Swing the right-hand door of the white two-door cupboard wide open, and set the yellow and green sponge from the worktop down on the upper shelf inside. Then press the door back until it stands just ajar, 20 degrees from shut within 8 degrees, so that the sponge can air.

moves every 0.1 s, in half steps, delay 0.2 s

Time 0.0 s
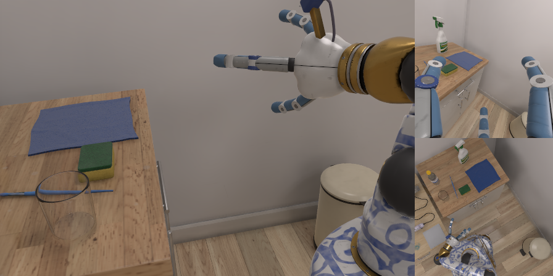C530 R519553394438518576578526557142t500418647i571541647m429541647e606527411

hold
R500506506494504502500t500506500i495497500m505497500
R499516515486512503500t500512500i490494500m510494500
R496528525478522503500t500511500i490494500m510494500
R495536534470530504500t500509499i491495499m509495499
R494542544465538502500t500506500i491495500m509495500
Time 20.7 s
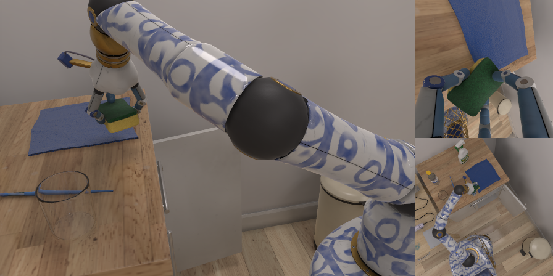C530 R448590441474588540555479581050t500462647i523513646m472519647e516553358

R537504570498466507500
R538506567501464508500
R541510564501464510500
R544516559501466510500
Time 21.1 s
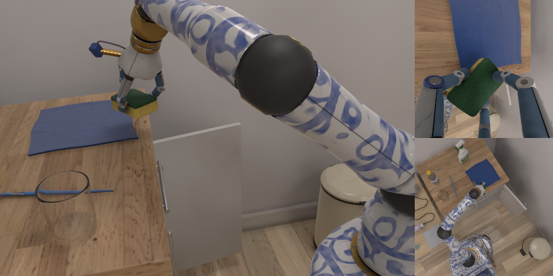C530 R454591456461587530533483593050t500462647i523513646m472519647e521543370

R546520558503466509500e525474561
R546522554506466511500e521480560
R544526546506466511500
R545530544506466513500
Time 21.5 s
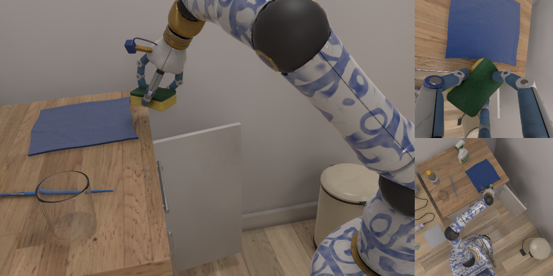C530 R463595468448583520509483598050t500462647i523513646m472519647e527537383

R541536539506466513500
R536540532507466514500
R529548528507468514500
R523554524507468514500
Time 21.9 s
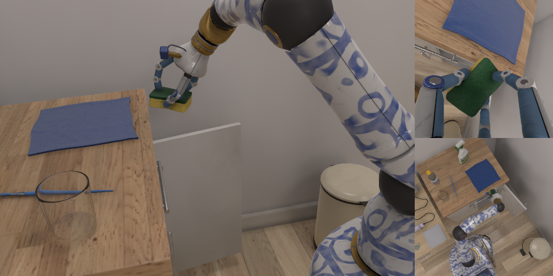C530 R471601477437577509487478597050t500462647i523513646m472519647e530536396

R517562519507466514500e487534566
R517568518507466514500e483542567
R511572513507468514500e485546567
R510570511507470514500e486548564
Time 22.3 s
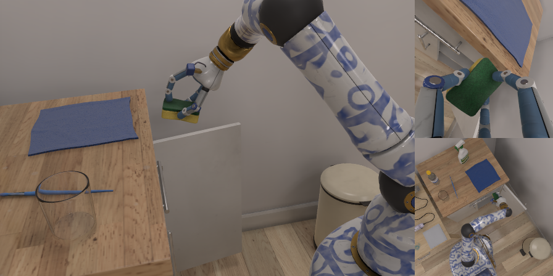C530 R476615481428569495464469588050t500462647i523513646m472519647e528542410

R507558508506476513500
R504542505506484511500
R503524501504490505500
hold
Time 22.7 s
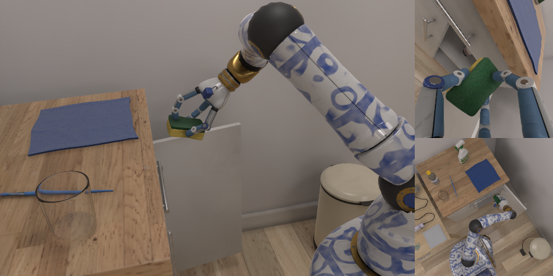C530 R477626483424563485453462580050t500462647i523513646m472519647e526551421

R500500500500500500500
hold
hold
R500504500
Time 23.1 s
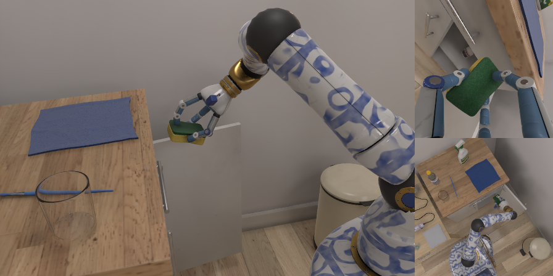C530 R477628483423562484452461578050t500462647i523513646m472519647e526551422

R500514500e499514498
R500526500e499528498
R500536500e501538497
R500544500e500542500
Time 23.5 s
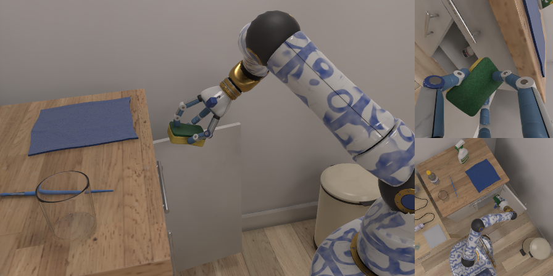C530 R477632483423562484452461578050t500462647i523513646m472519647e526554422

R500552500e499546503
R500550500e499546503
R500544500e500544500
R502542499e500542500
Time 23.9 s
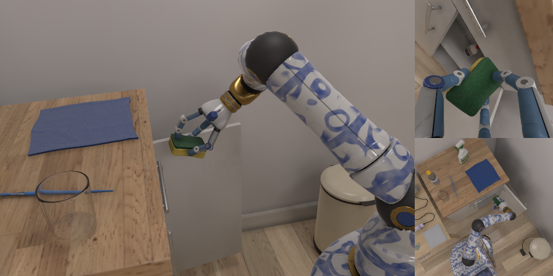C530 R477642483423562484452461578050t500462647i523513646m472519647e526564422

R500540500e499542498
R500540500e500542500
R500542500e500542500
R500542500e500542500
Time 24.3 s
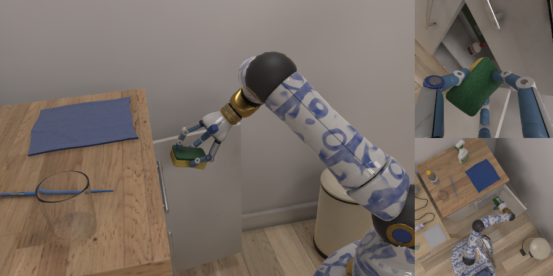C530 R477652483423562484452461578050t500462647i523513646m472519647e526573422

R500542500e500542500
R500540500e500542500
R500540500e500540500
R500542500e500540500
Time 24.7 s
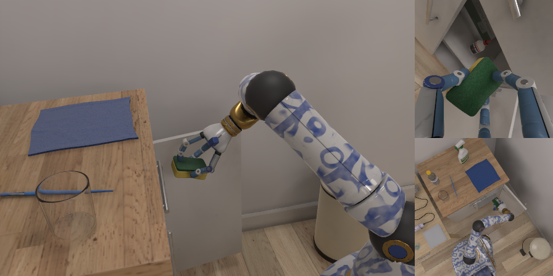C530 R477660483423562484452461578050t500462647i523513646m472519647e526582422

R500538500e500538500
R500536500e499538498
R500538500e499540498
R500540500e500542500
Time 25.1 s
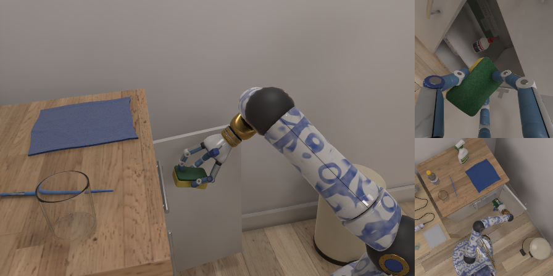C530 R477668483423562484452461578050t500462647i523513646m472519647e526590422

R500538500e502540499
R500540500e502542499
R502538499e501540497
R502528499e502534495
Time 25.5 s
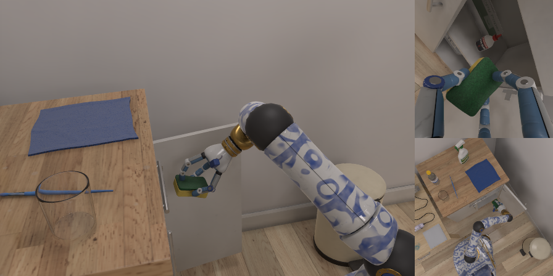C530 R477678483423562484452461578050t500462647i523513646m472519647e526599422

R500516500e501522497
hold
hold
hold
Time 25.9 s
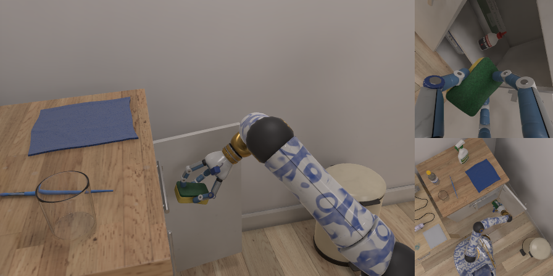C530 R477681483423562484452461578050t500462647i523513646m472519647e526604422

hold
R475512502499502498500
R449526507
R429538510499504496500
R417542512499506496500
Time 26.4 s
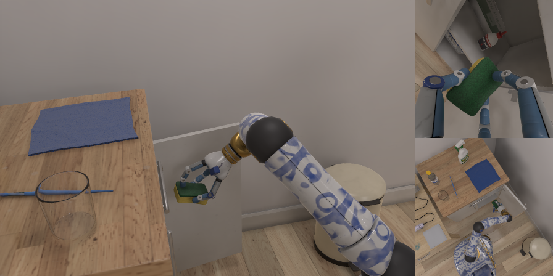C530 R472683484424562484452462579050t500462647i523513646m472519647e524606422

R410546510500508494500
R408548511500510494500e463554498
R410550510501512496500e463558498
R410554510501514496500e466562499
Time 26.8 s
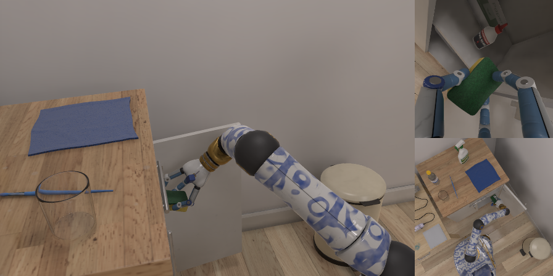C530 R457691486425565486454464581050t500462647i523513646m472519647e518617423

R414554509501514496500
R413558507501516497500
R415562506504518499500
R419562505504518501500
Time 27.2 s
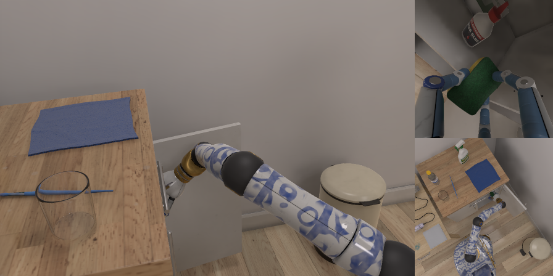C530 R438703488427568492459467585050t500462647i523513646m472519647e512630424

R430562505504518501500
R440558504505516502500
R454552501503514503500
R466546501503512503500
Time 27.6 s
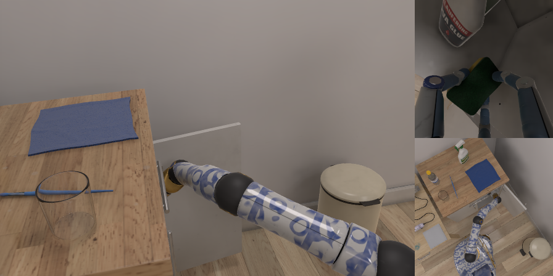C530 R422716489428569502469465589050t500462647i523513646m472519647e508645425

R479540501503508503500
R490532501503506501500
R496520501
hold
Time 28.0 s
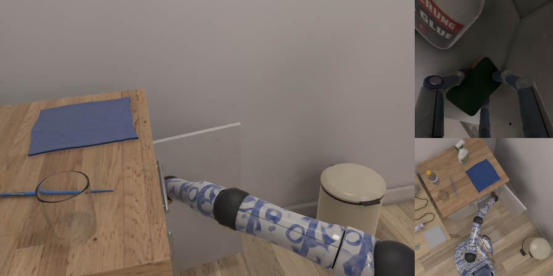C530 R416725490427568508476463590050t500462647i523513646m472519647e508653425

hold
hold
Ri501501500m502496499
Rt500498500i506504501m497499500
Rt500490500i516509502m488504500
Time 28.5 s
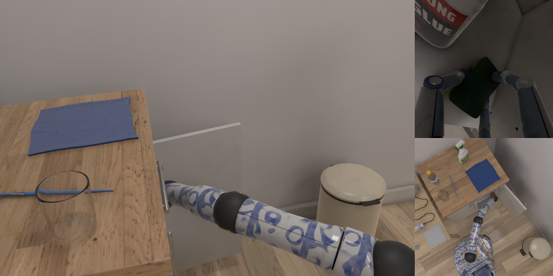C530 R416727490427568509477463590050t500462647i523513646m472519647e508653425

Rt500486499i521512500m483507499
Rt500487499i518510500m484506499
Rm489505499
Rt500494500m496502500
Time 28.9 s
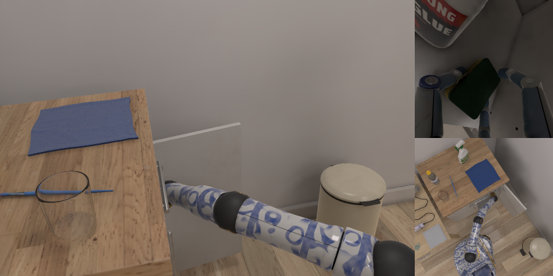C530 R416727490427568509477463590078t500452647i539523647m459524647e508653425

Rt500494500
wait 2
Rt500495500
Rt500495500
hold
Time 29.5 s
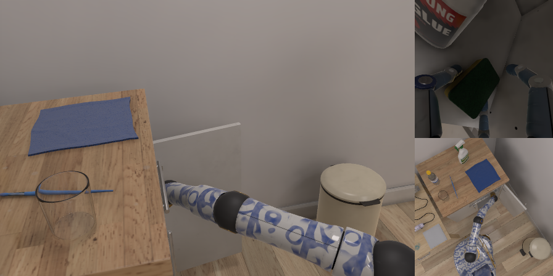C530 R416727490427568509477463590092t500447646i546527647m453527647e508653425

R502498499t500495500
R514478497e493470486
R531454498500500500500e490444476
R553438505493500498500t500502501
R570438514486500496500t500503501
R586440523481504494500t500503500
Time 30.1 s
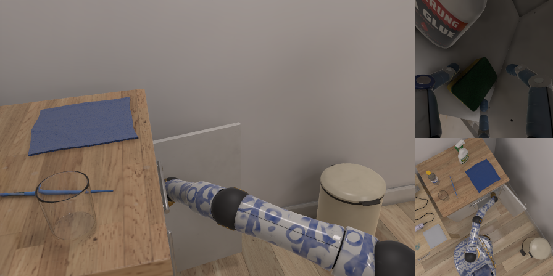C530 R420721489427568509477464590095t500442646i547527647m453527647e507643422

R596444528478506491500
R598448534479508488500
R599448536479510488500t500501500e527460516
R597448536480514490500
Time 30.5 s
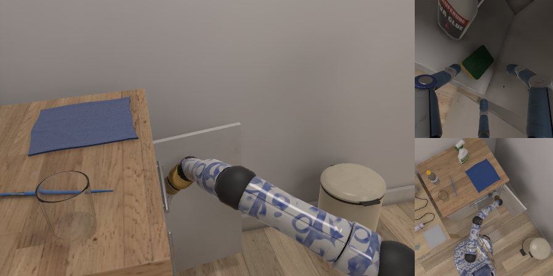C530 R438709494430572502479477595093t500445647i547527647m453527647e512630425

R595446535480516490500
R593438536482516491500
R590430534485516493500
R585424532485516493500
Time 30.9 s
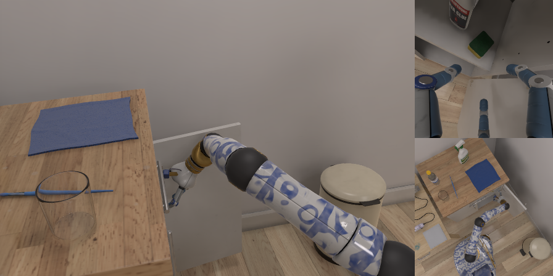C530 R461696502436576499490493599092t500446647i547527647m453527647e518621428

R580420529485516494500e532468514
R576418531485518494500e532470512
R574416531487520494500e534470514
R573416534490522495500e534470514
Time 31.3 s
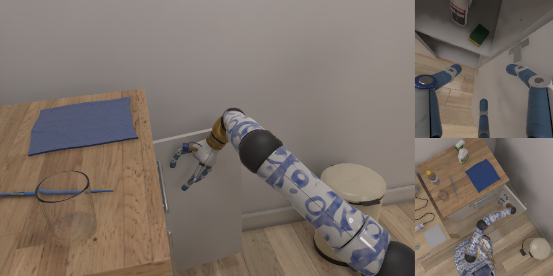C530 R476682508438578498500502600092t500446647i547527647m453527647e525614431

R571420539490524495500e535478515
R572428549492528494500e536486524
R570436561494532496500e537496527
R562458569497534497500
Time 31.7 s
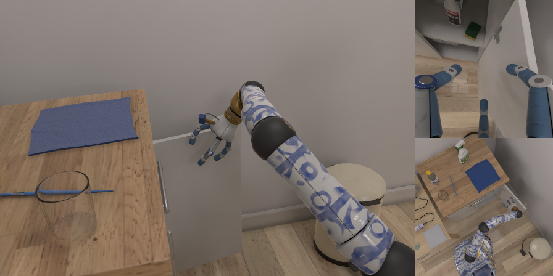C530 R491665516441581503517509598092t500446647i547527647m453527647e533609434

R557480578497536497500
R547510581496534495500
R538538572495528493500
R523558547496518495500
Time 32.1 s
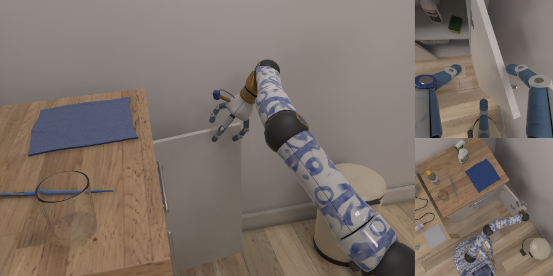C530 R506658533447584515544512589092t500446647i547527647m453527647e541613443

R512562517497508497500
R509550489
R513532470498500501500
R515512459498498501500e472474467
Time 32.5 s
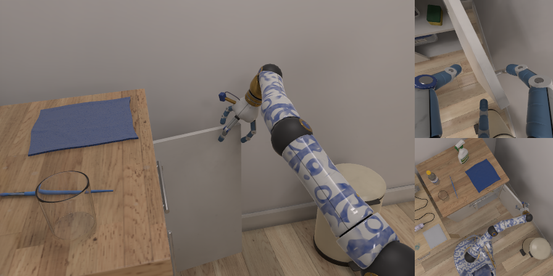C530 R510670539451586516552513585092t500446647i547527647m453527647e541619447

R518504454496496501500e476474468
R519496445494496500500
R521496433490494501500
R521494419487490500500
